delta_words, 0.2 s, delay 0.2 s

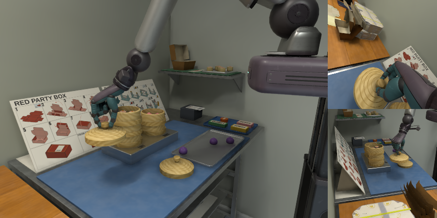R -193 245 717, 0 100 0, -100 0 2, 11, tips 15 28 124, 15 63 125, 7 45 63, -10 42 56, -22 42 51. Base. Camera 471, 0 26 97, 100 -1 0

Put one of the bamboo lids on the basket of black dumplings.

R right 13 up 52 away 99 cw 7 close 11t501514496i502486496m500500500r500500500l500500500
